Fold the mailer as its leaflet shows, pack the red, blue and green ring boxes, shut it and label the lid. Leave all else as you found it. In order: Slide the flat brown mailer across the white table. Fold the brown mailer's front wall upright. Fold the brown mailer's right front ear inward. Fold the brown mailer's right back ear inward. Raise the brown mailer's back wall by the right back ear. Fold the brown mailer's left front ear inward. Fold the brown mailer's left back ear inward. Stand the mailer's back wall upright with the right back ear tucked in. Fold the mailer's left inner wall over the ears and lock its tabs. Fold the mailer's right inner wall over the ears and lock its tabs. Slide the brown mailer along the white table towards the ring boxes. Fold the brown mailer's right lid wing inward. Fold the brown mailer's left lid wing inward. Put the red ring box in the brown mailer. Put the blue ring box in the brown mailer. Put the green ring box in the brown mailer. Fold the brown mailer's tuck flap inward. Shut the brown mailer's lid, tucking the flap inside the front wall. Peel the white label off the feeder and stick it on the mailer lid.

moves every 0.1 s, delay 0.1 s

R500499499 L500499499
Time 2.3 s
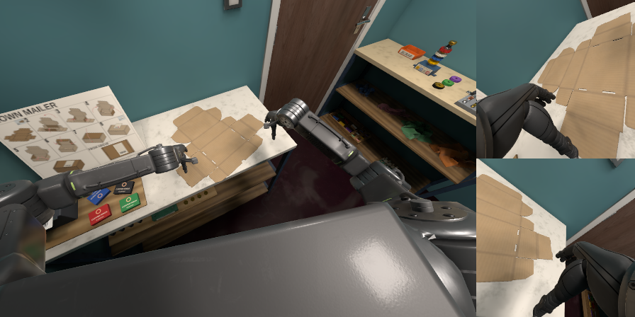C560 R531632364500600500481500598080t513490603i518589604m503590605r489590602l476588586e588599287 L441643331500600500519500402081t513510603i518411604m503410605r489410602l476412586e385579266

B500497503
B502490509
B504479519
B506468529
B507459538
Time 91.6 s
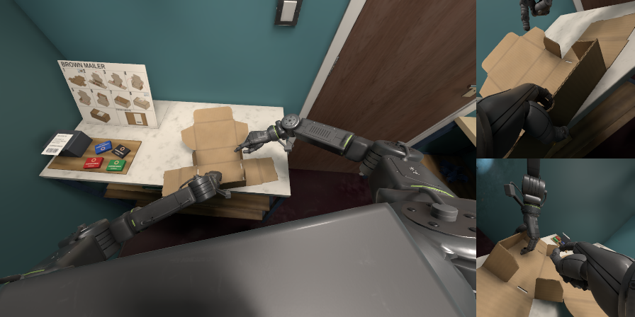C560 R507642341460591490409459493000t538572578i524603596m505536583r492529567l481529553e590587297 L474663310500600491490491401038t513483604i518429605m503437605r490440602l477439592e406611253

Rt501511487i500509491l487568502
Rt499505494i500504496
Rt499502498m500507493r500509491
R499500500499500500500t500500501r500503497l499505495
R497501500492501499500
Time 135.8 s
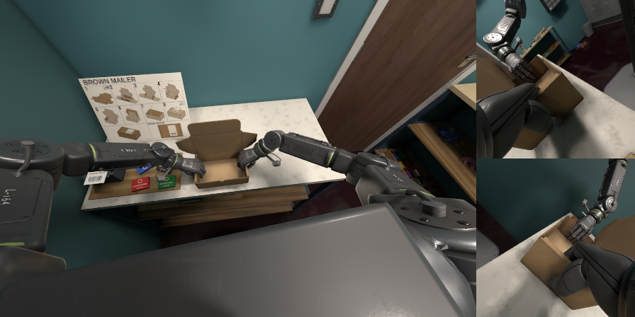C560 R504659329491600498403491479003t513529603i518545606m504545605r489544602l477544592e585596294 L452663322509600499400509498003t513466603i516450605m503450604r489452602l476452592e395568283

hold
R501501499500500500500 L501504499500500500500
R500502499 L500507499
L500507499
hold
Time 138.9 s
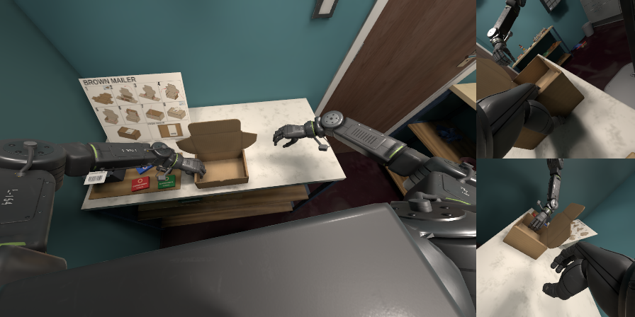C560 R541637347469595505406468514028t513519605i518560605m504560605r490560602l477562592e607582281 L452663322509600499400509498003t514466603i520450605m504451604r489452602l477453591e395568283

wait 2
Rt513506500i500510501m499504501r500501500
Rt534521493i502529497m499522503r499510501l499503500
Rt543538480i503546488m499540499r498528501l495515497
Rt531550467i504548478m500554488r497548490l492529491
Rt502552462i503530482m501543483r496549480l492532485
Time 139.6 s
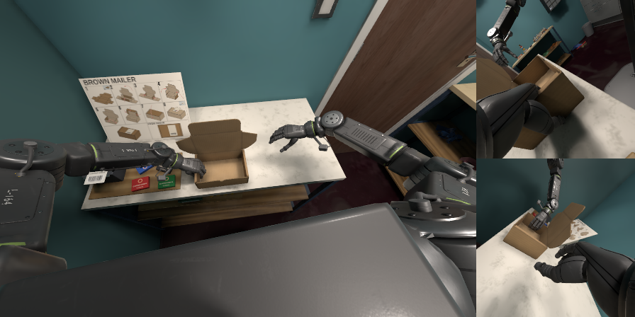C560 R541637347469595505406469514036t552544595i520595600m503589608r488578604l474570591e607581281 L452663322509600499400509498003t514466603i520450605m504451604r489452602l477453591e395568284

Rt490536472m501525485r498533480l495523487
Rt491515488i501506494m501511491r499510493
Rt495502500i501500500m500499500r500501500l499505495
Rt497493509i501491508m500460515r501480513l500495504
Rt491488514i502484513m500419499r504436509l505463512
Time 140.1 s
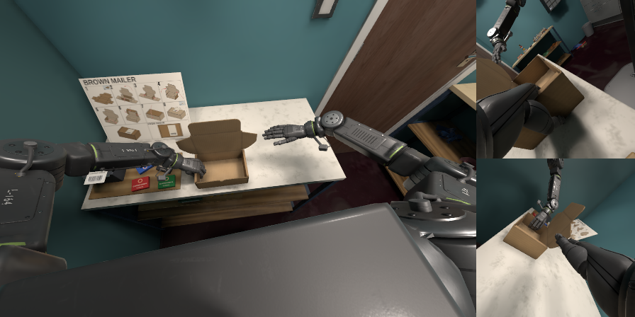C560 R541637347469595505406469514022t550585564i523617585m504622593r486617588l468599576e607581281 L452663322509600499400509498003t514466603i520450605m504451604r489452602l477453591e395568284

Rt483483514i502481513m501419465r506416477l512435493
Rt482486509m502449451r505437450l513440468
Rt486494502i500493504m501485465l512469458
Rt494498499i499495503l506495473
Rt499497501i499495503m500500494r500501494
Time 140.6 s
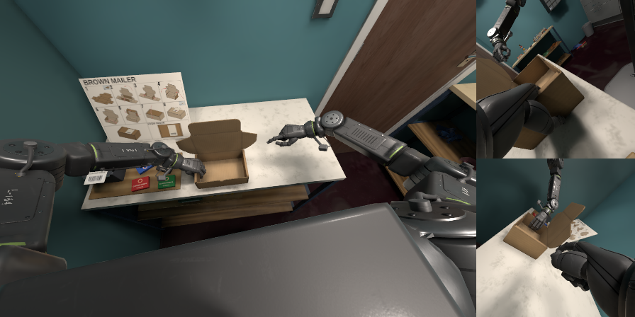C560 R541637347469595505406469514000t530568579i525597599m505533560r492531556l482530556e607581281 L452663322509600499400509498003t514466603i520450605m504451604r489452602l477453591e395568284

R497500502500499500500t500497501l500501497
R485501516500495502500t501497501i500498501
R470502530500490503500t499499500
R458501537500488503500
R455500532500489501500
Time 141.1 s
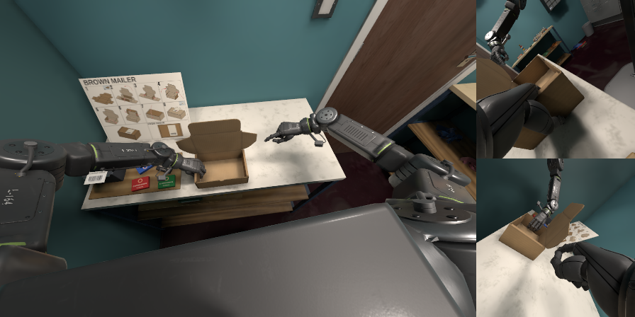C560 R538638351467594504406467511000t528566579i524592602m505533554r492532550l482532546e603585285 L451663323509600500400509498003t514466603i520450605m504451604r489452602l477453591e395568284

R465500507500494500500
R479500481500501499500
R490503457500510498500e530493471
R494506444500517497500e541484462
R489508442499521495500
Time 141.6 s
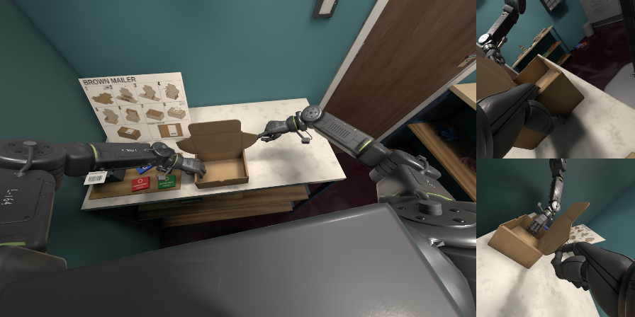C560 R526639350468595502406468508000t527566579i524592602m505533554r492532550l482532546e596589290 L452663322509600499400509498003t514466603i520450605m504451604r489452602l477453591e395568283

R482507445499523493500
R471502455498522492500 L499507498
R462495465497522493500
R455489481496522493500i503501499
R453485496496523492500i504501499
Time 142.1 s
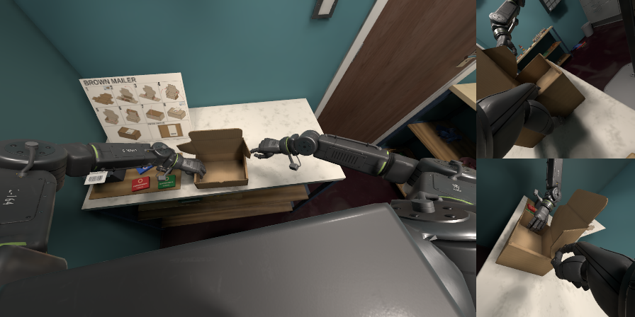C560 R519641334478597508409477534000t527566579i522591603m505533554r492532550l482532546e606582281 L451664322509600499400509498003t514467603i520451605m504451604r489452602l477452591e395569284

R456483514497523492500i504502499
R460485528497522493500
R466493538498520495500
R472501539499517497500i501505498
R487499522500510498500i501506498
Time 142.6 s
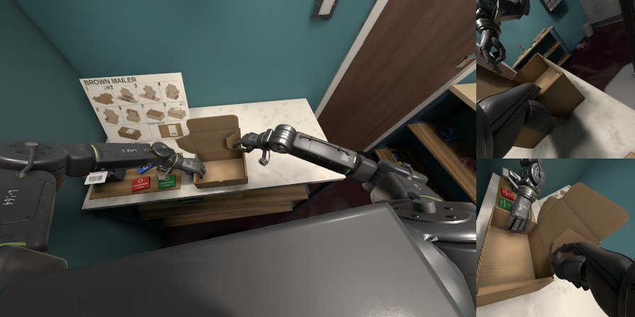C560 R503636339490599507422488561000t527566579i526588603m505533554r492532550l482532546e594595287 L452664323510600500400510498003t514467603i520451605m504451604r489452602l477452591e395569284

R502492498500503499500i500507497
R515485479500498500500
R521483468500496500500i499506498
R524487465500496500500i499504499
R526491463i498503499
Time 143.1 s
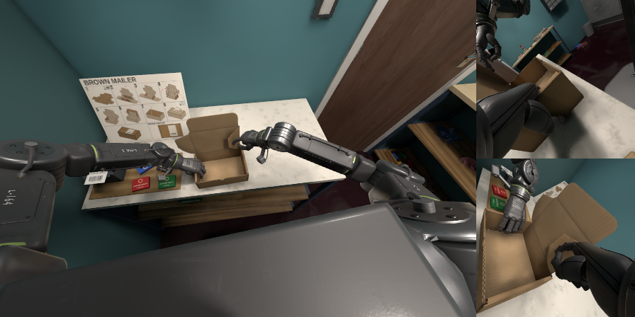C560 R504633338491599508424488564000t527566579i526594601m505533554r492532550l482532546e593595287 L452664323509600500400509498003t515467603i520451605m504452604r490454601l477454591e395569284

R527496463
R526498464i499499501
R519499473i500497502
R511499484i500496502
hold
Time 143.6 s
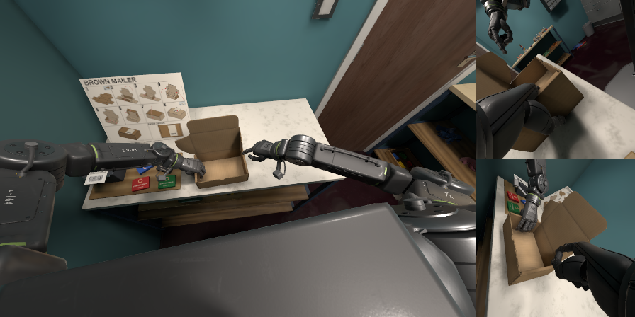C560 R514631324491599508423488563000t527566579i524595601m505533554r492532550l482532546e605588278 L452664323509600499400509498003t515467603i520451605m504452604r490453601l477454591e395569284

hold
hold
hold
Rt500499501
Rt500492510i499500500m500499505r500499501
Rt496469524i496499501m500504526r500497515l501497507
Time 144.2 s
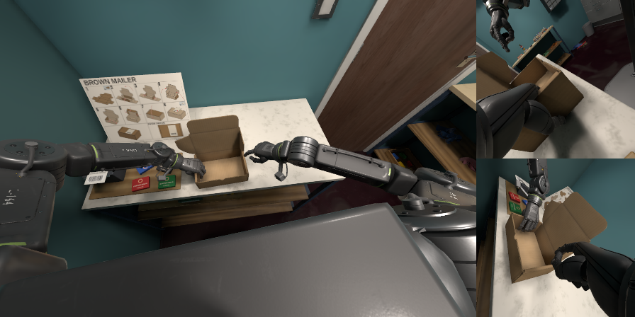C560 R515631323491599507423488562000t527565579i524592602m505533554r492532550l482532546e606587277 L452664323509600499400509498003t515467603i520451605m504452604r490453601l477454591e395569284

Rt491445526i495497502m499523545r498511541l500500528
Rt488435516i495497502m498550544r498544551l497523544
Rt488450503m499548526r497557537l493556534
Rt492471496r499546514l494556514
Rt496488497m500517500r500521500l499532498
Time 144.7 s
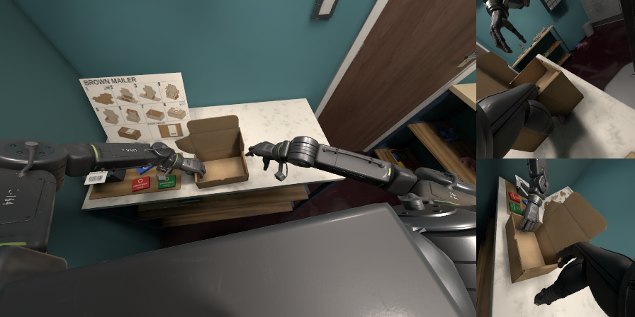C560 R515631323491599507423488562074t515497605i518590604m503578606r489573604l477565593e606587277 L452664323509600499400509498003t515467603i520451605m504452604r490453601l477454591e395569284

Rr500511498l500511495
Rl500505497
hold
Rt502501500i500501500m500501500
Rt521512502i501508496m500506499r500502500
Rt544538495i502516491m500518495r499509497l498505497
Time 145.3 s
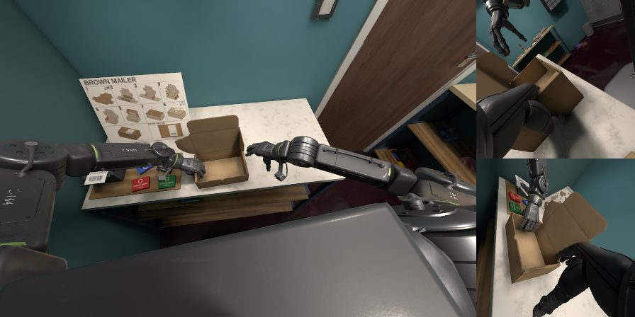C560 R515631323491599507423488562080t513490603i518589604m503589605r489590602l477585588e606587277 L452664323509600499400509498003t515467603i520451605m504452604r490453601l477454591e395569284

Rt549563479i504527481m500526491r498514494l496508495
Rt525577463i504527479m500531484r497526483l492513490
Rt493566463m500522486r497519487l491516486
Ri501508491m500513489
Rt488515491i500501499m500504496l497507493
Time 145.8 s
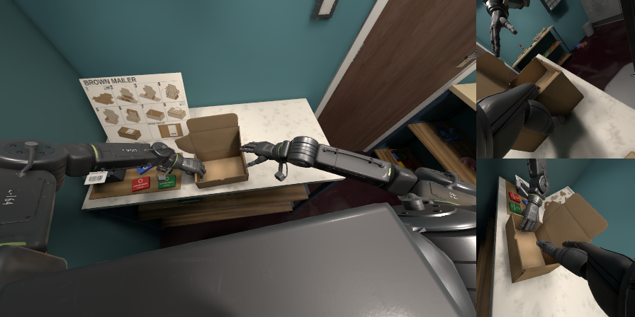C560 R515631323491599507423488562039t564569573i522618585m503623592r486614589l470596580e606587277 L452664323509600499400509498003t515467603i520451605m504452604r490454601l477454591e395569284

Rt493502501i501494506m501487509r500496504
Rt494493509i502487511m501446518r502469515l501486510
Rt488488513i502477516m501413493r505427503l507450513
Rt482483512i502483512m501423458r506420466l513431488
Rt483489508i501489507m501458452r504446450l512445463
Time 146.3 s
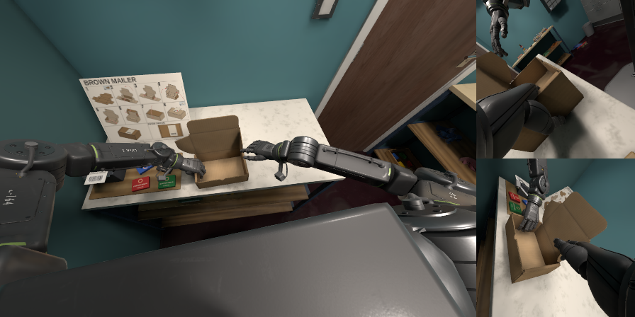C560 R515631323491599507423488562000t544579573i524607593m504575606r488584602l469585585e606587277 L452664323509600499400509498003t515467603i520451605m504452604r490453601l477454591e395569284

Rt489492504i500494503r502483461l508477462
Rt496497500i499494502l503498479
Rt498498500m500500495r500500495
R503502502501497501500t500499500m500501496r500501496l501500497
R513508509502489503500t500499500
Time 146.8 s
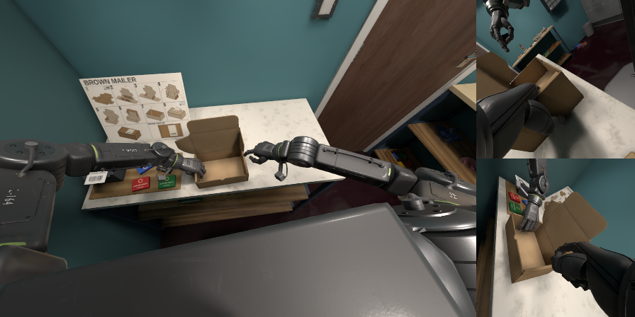C560 R515631323491599507423488562000t528567579i524593601m505533557r492530553l481532548e606587277 L452664323509600499400509498003t515467603i520451605m504452604r490453601l477454591e395569284

R520513520503482505500r500501498 L500508497
R519516535504478507500
R507514541504481507500
R487510532503491504500
R468505518501501499500
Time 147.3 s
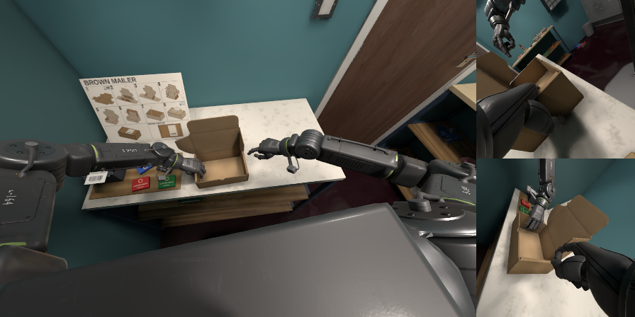C560 R519636331483598507412482544000t528566579i524592602m505534554r492531549l482532546e608580280 L451664323509600500400509497003t515467603i520451605m504452604r490454601l477454591e395569284

R455499508498510495500
R452495510497516494500
R455494520498519495500
R463497528499517496500
R472502531499513498500i500502500
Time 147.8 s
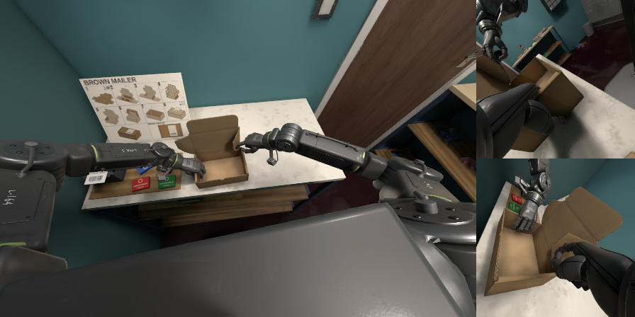C560 R505636338488599507416486553000t528566579i524590602m505534554r492531549l482532546e596592288 L452664323509600500400509497003t515467603i520451605m504452604r490454601l477454591e395569284

R480507529500509499500i500503500
R487510526i500504499
R492510518
R499502503500499499500
R505494488500498499500i498505498
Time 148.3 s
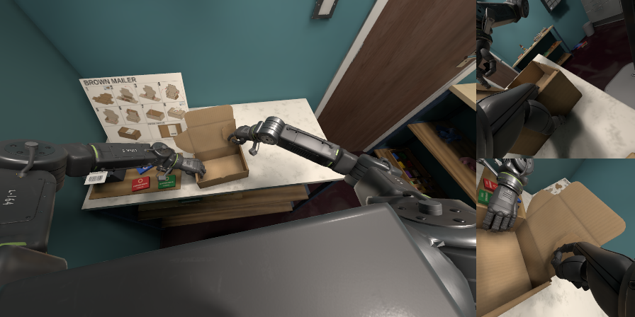C560 R498638348490599508423488563000t528566579i525590603m505534554r492531549l482532546e584597293 L452664323509600500400509497003t516466603i520450605m504452604r490455601l477454591e395569284

R511489478500497499500
R516487474500496500500i497506498
R520489472500496500500
R523492473500496500500
R525494476i500502499e530482486
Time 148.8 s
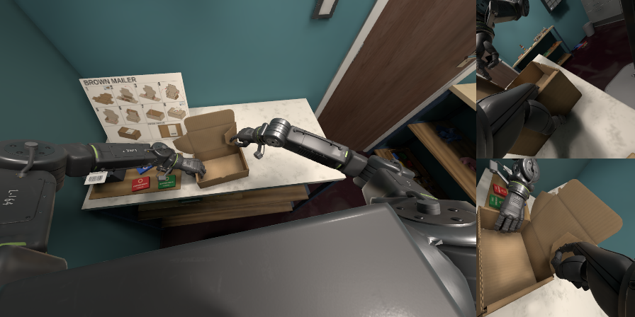C560 R501635342490599508421488560000t528566579i523594601m505534554r492531549l482532546e590595290 L452664323509600499400509497003t516466603i520450605m504452604r490455601l477454591e395569284

R527496479
R528498482i501499500
R530498481i501497501
R533496475i501497501
R530493473
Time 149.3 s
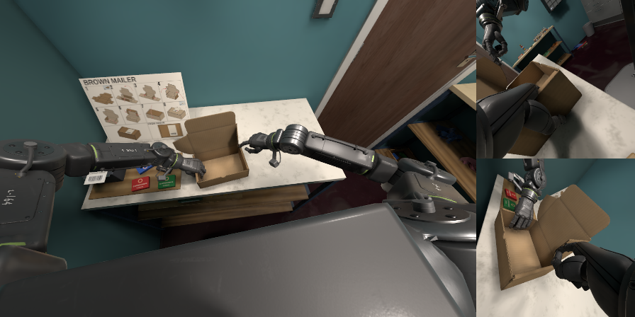C560 R511633334490599508420487558000t528566579i523595601m505534554r492531549l482532546e602588284 L452663323509600499400509497003t516466603i520450605m504452604r490455601l477454591e395568284

R521494479
hold
hold
R500500499
hold
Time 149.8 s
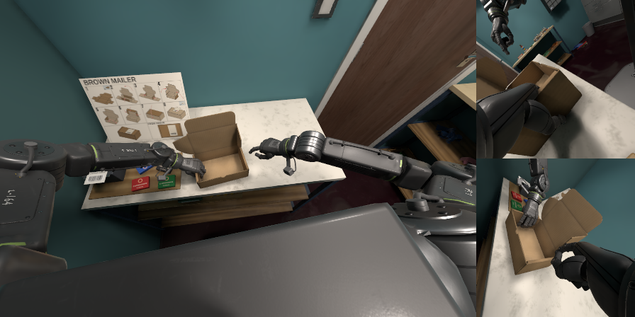C560 R520631327490599507420488558000t528566579i524593602m505534554r492531549l482532546e609580278 L452663323509600499400509497003t516466603i520450605m504452604r490455601l477454591e395569284

hold
Rt500499501
Rt499490511i499499501m500499507r500499502
Rt495466525i497498502m499503527r500498517l501496507
Rt491442525i495497502m499526546r498516545l500501529
Rt489441515i495497502m499554543r497549550l497526544
Rt489452501m499552525r497561534l493553535
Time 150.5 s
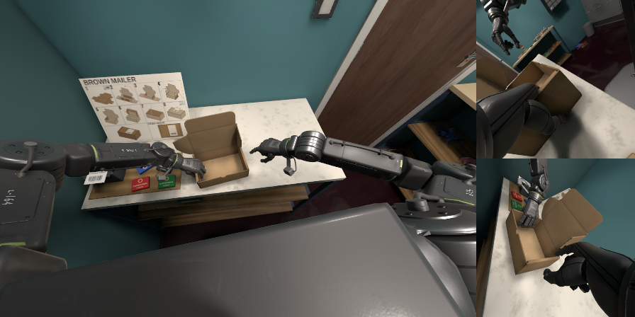C560 R520632327490599507419488558027t522527606i520591603m504543591r491533580l483528564e610580278 L452663323509600499400509497003t516466603i520450605m504452604r490455601l477454591e395568284

Rt492473496r499547510l493553514
Rm500513499r500520499l499533497
Rm500505499r501506499l500514494
Rl501507496
Rt500499500r500501500
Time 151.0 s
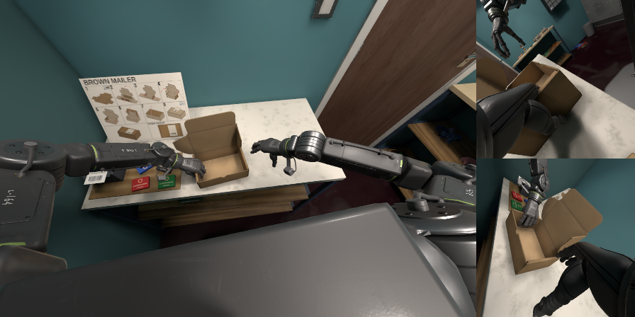C560 R520632327490599507419488558080t512490603i518589604m503589605r490589602l477585587e610580278 L452663323509600499400509497003t516466603i520450605m504452604r490455601l477454591e395568284

R489502496500502501500t500510501i500495501m500494500r500495500l500494503
R472505491502507502500t500516501i500489501m500488500r500489500l500490505
R454508486503511503500t500515501i500488501m500487500r500489500l500490504
R443510482504514504500t500512500i500488500m500488500r500489500l500489502
R442514482503516503500t500512500i500489500m500488500r500489500l500489501
R446520484501517501500t500513500i500489500m500488500r500489500l500487500
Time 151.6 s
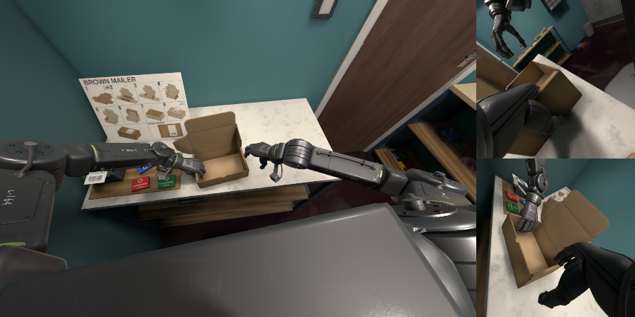C560 R509634324488599510425484565058t512506604i518576606m503576605r490578602l477574592e602592278 L452663323509600499400509497003t516466603i520450605m504452604r490455601l477454591e395568284

R455528488497517498500t500506500i500489500m500488500r500489500l500495500
R467536492494515495500t500503500i500495500m500495500r500489500l500495500
R479540495492512493500t500503500i500494500m500495500r500495500
R489540497492509493500m500497500r500496500
R495533498493506495500m500499500
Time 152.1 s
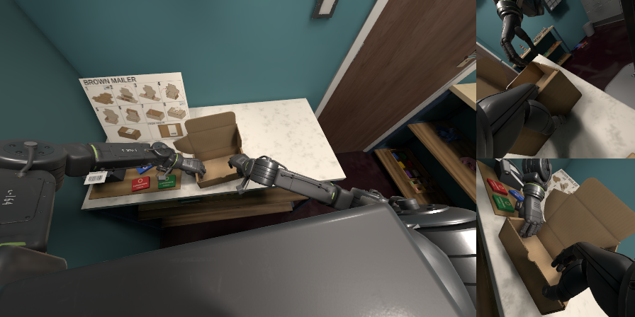C560 R493645319493599508440489580034t512516605i518563606m504562605r490562603l477562592e582611274 L452663323509600499400509497003t516466603i520450605m504452604r490455601l477454591e395568284

R498520499496503497500t501515496i500491498m500495499
Rt500501500i500499500m500499500
R500503499i500501500
hold
hold
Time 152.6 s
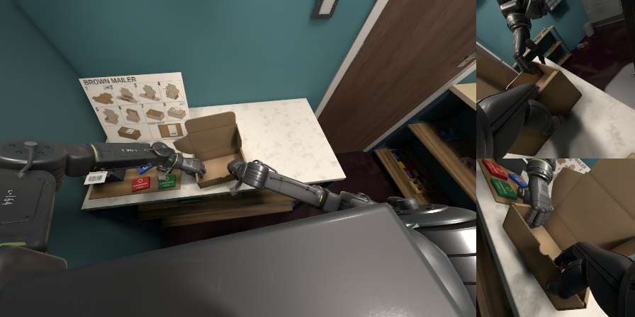C560 R492653319498600503444497583023t512523604i518558605m504559605r490560602l477561592e577614273 L452663323509600499400509497003t516466603i520450605m504452604r490455601l477454591e395568284

hold
hold
Rt500503500i500497500m500498500r500496500l500497500
Rt500505500i500495500m500495500r500494500l500495500
Ri500495500l500495500
Rt500505500i500495500m500495500r500494500l500495500
